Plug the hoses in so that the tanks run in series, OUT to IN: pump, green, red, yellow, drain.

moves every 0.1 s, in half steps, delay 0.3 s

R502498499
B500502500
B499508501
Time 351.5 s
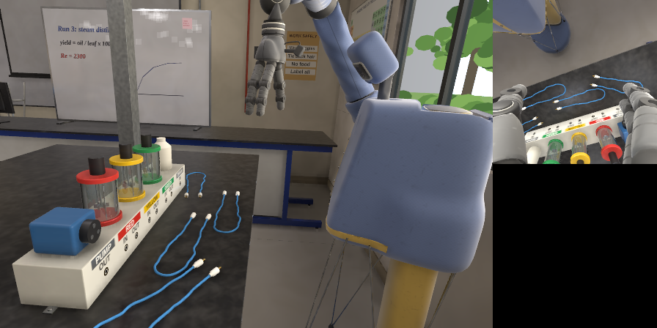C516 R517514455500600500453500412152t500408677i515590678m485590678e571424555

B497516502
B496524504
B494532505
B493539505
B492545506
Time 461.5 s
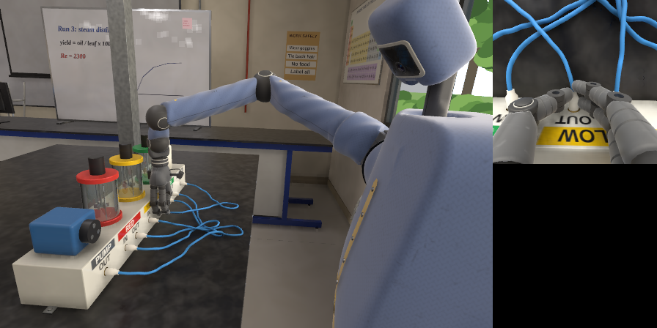C516 R428621507503600500487500401001t500486675i515504677m485515678e522503543

R529494493
R533500495t500520490i500482490m500478490
R533504495t500518491i500485492m500482492
R523502499i500484491
R511500498t500514493i500484492m500489495
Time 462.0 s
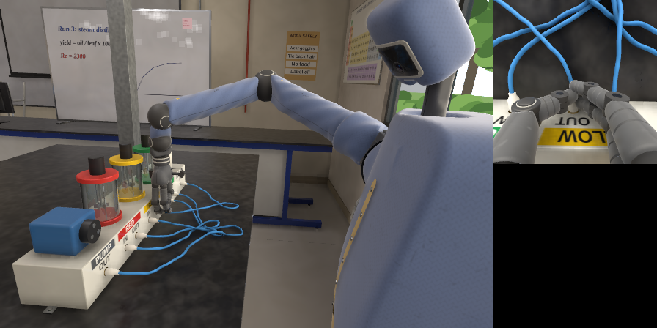C516 R430619507503600500487500401000t500494672i515498675m485511676e524502544

Rm500488495
R502498496t500515492i500483491
Rt500516491m500487494
R503496498
R508486497t500507496i500492495m500495497
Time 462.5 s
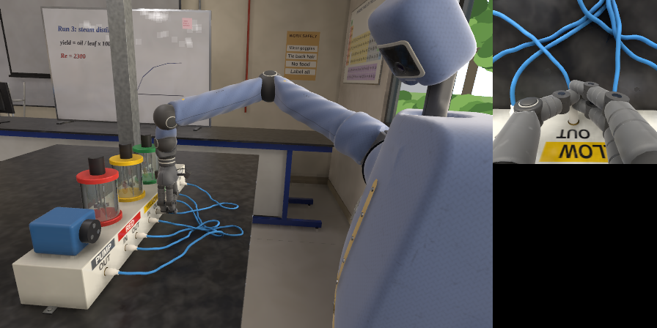C516 R435620506504600500486500401000t500496672i515500676m485505675e527503546

R512470497501500502500t500490502i500511500m500509501e514484503
R519442497501498504500t500478504i500521501m500519502e528470506
R526416495501494504500t500478505i500523502m500519503e536462507
R532404498501484502500i500517502e542454506
R532406501500472500500e542452501
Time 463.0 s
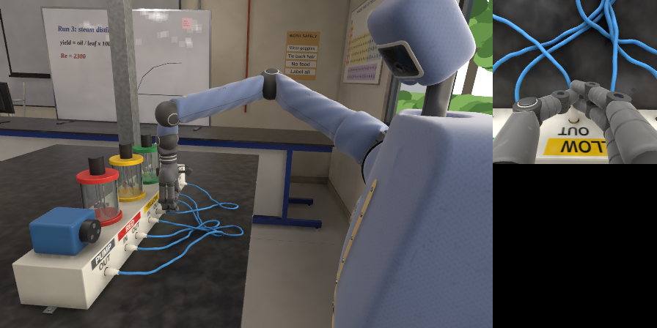C516 R437616506503600500486500401000t500494672i515504675m485509675e529501546

R524422503500466500500e537448495
R514446507498468501500t500499500e529448490
R509478506500476500500e517470493
R508506504500484500500
R506524501500490500500
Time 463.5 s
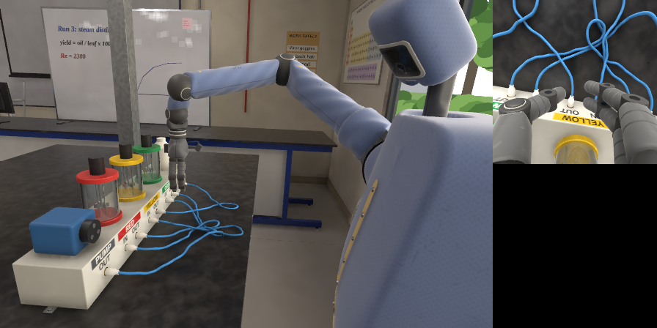C516 R444593507500600500508500400029t500473677i515525678m485525678e541487547

R504524499
R502514496
hold
hold
hold
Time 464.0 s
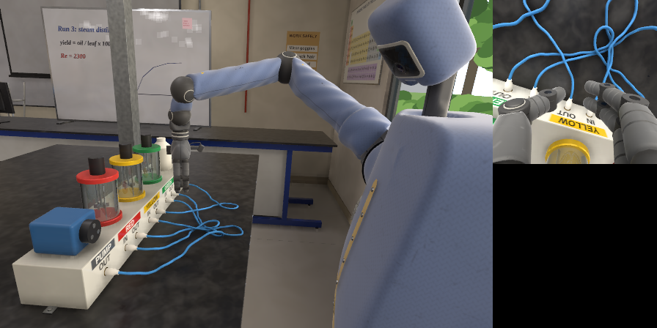C516 R445596509500600500520500402030t500473677i515525678m485525678e543484547

R492506496500506500500
R480516494500512500500
R466530491500518500500
R458542491501524502500
R457548493501524502500e453530488
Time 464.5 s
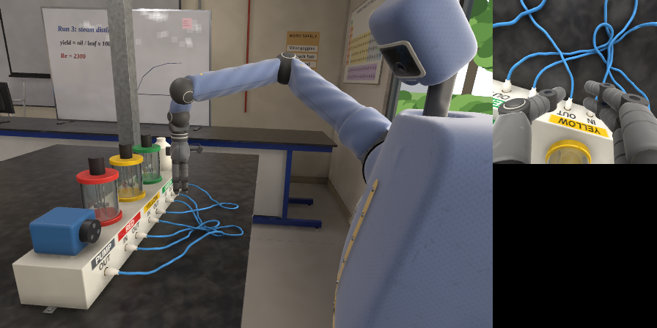C516 R444597508500600500518500402030t500473677i515525678m485525678e542485547

R461550492500520500500
R467554493501518502500
R472556497501514502500
R483546499
R492532498501502502500
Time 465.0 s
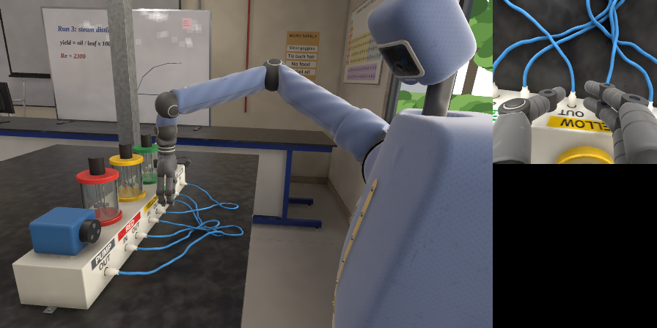C516 R432611507501600500496500400030t500473676i515525678m485525678e530492544

R498514497
hold
hold
hold
Rt500504500i500496500m500496500
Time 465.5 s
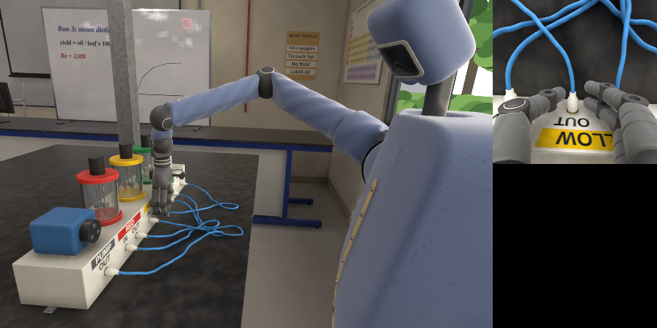C516 R428621507500600501491501400030t500473677i515525678m485525678e524499543

Rt500505500i500495500m500495500
Rt500505500i500495500m500495500
Rt500505500i500495500m500495500
Rt500505500i500495500m500495500
Rt500505500i500495500m500495500
Rt500499500i500495500m500495500
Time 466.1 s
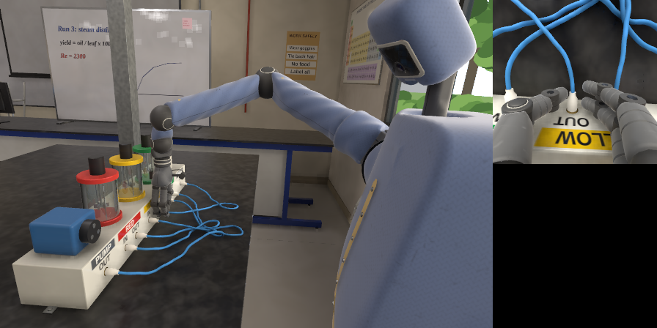C516 R428621507500600501491501400021t500478676i515521678m485521678e525499543

Rt500499500i500495500m500495500
Ri500495500m500495500
Ri500495500m500500499
Ri500495500
Rt500506498i500496498m500494498
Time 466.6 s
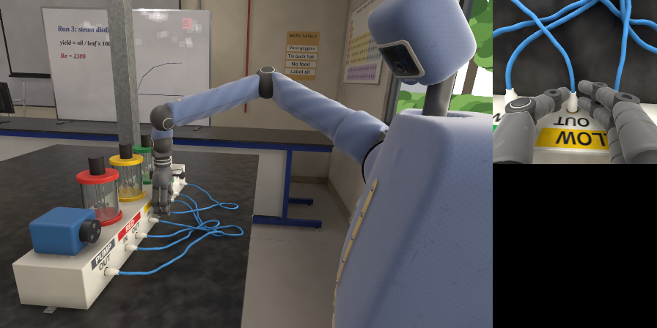C516 R428621507500600501491501400012t500480677i515514678m485515678e525499543

Rt500519492i500488494m500484494
Rt500529485i500481489m500475489
Rt500531483i500479489m500473487
Ri500480489
hold
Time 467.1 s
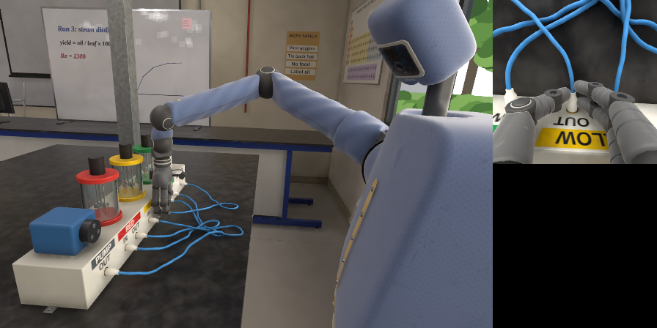C516 R428621507500600501491501400005t500483676i515507677m485513678e525499543

hold
R494496499t500531482i500479488m500471486
R487496499t500532481i500478487m500470485e485500488
R476496499
R467496500t500531482
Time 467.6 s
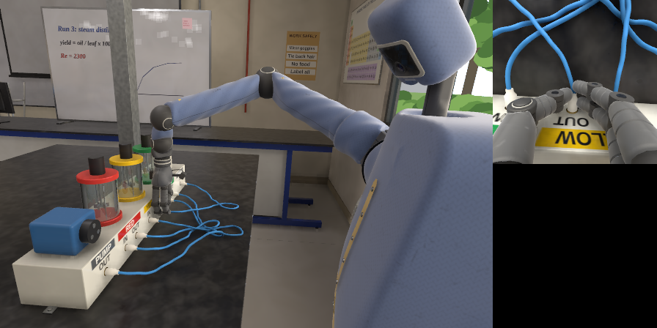C516 R428621507500600500492500400002t500485675i515505676m485513678e525499543

hold
hold
R481496500
R492496498
R499496498
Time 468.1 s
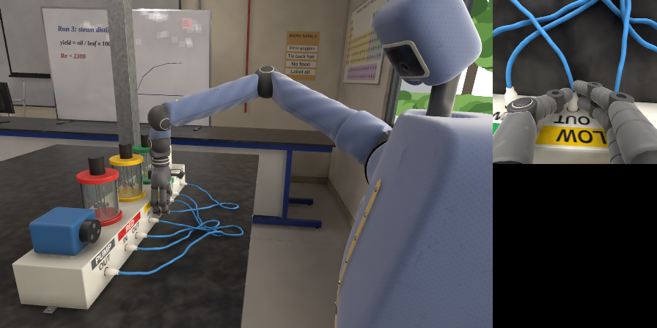C516 R428621507502600500491500400001t500486674i515505676m485514678e522499541

R504496495
R504496495
hold
hold
R499496496t500528485i500481490m500473487
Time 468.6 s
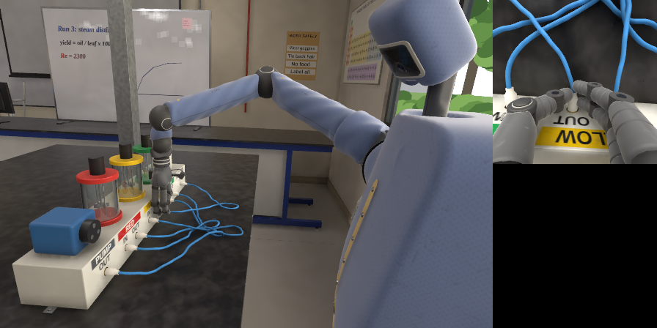C516 R428621507501600501492501400001t500486674i515505676m485514678e524499542

R498496497t500513494i500496496m500488494
Rt500494500i500514501m500505499
Rt500488502i500520502m500512500
Rt500486502i500520502m500512500
Ri500511501
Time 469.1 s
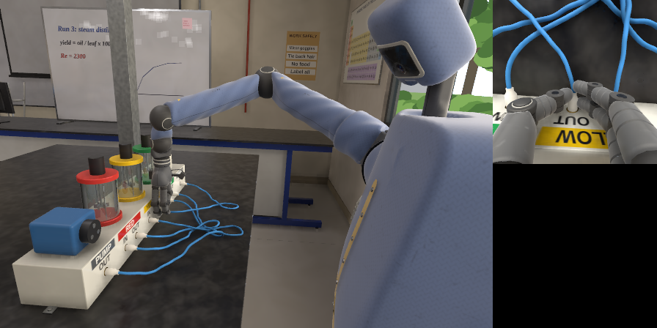C516 R428621507500600501491501400003t500485675i515507676m485514678e524499543

hold
R505486497t500491500i500509500m500510500
R512470497t500487500i500514500m500514500
R522446497500498500500e522474505
R535426499500494500500i500507500e535460506
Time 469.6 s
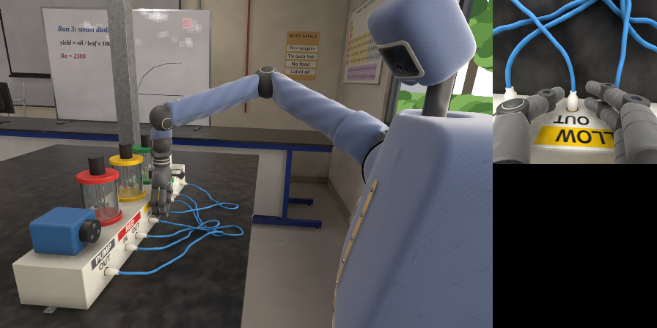C516 R428621507500600501491501400034t500471676i515527678m485527678e524499543

R556410501500490500500e555454514
R573406502500490500500e569458521
R588414495500498500500e577466526
R598428486501508497500e580472527
R604438477501512497500e577480526
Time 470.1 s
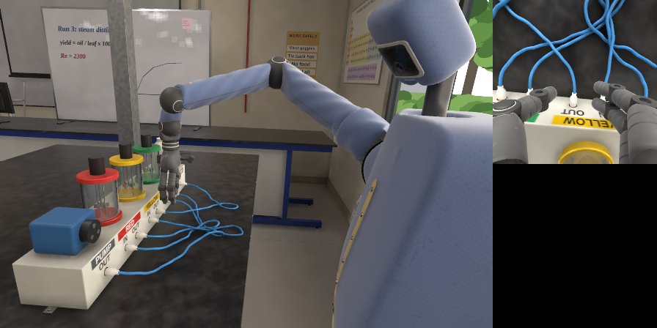C516 R438603507499600500497500400059t500459676i515540678m485540678e534490545

R606444471499512498500e579486525
R606450468e578490523
R602458466e570490519
R586478470499498496500e559476506
R564498477e548464493
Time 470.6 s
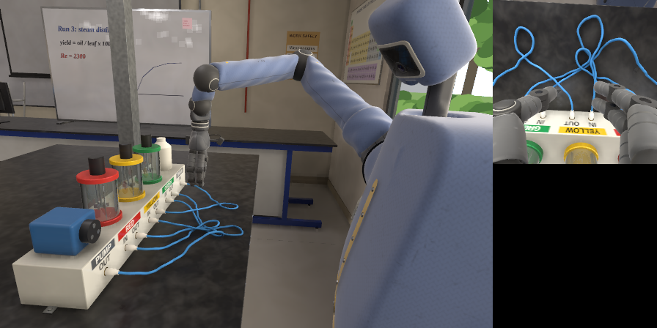C516 R466585502498600501490501401059t500458676i515540678m485540678e558482553

R539512484e529474493
R521516491499498498500e515490497
R509512496e508500502
hold
hold
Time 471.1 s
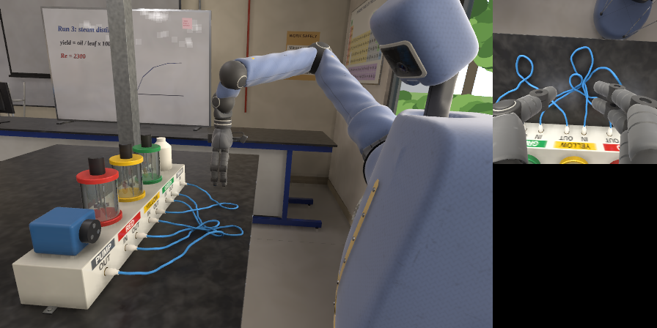C516 R484583497499600501491501400059t500458676i515540678m485541678e573474553

hold
hold
hold
hold
hold
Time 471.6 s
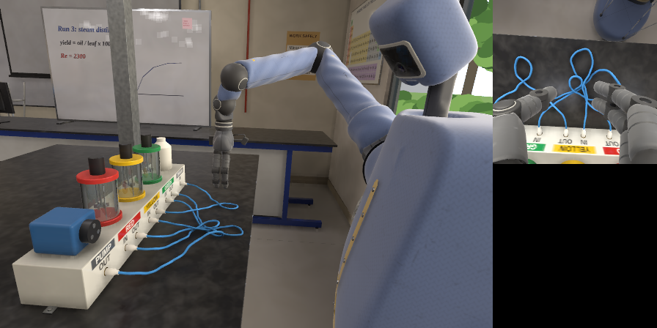C516 R484584497500600500491500400059t500458676i515540678m485541678e574474553

hold
hold
hold
hold
hold
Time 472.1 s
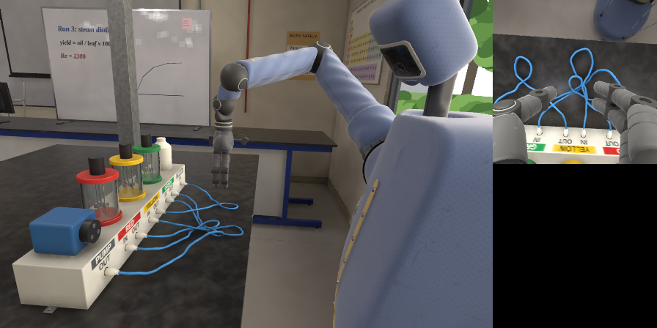C516 R484584497500600500491500400059t500458676i515540678m485541678e574474553

done
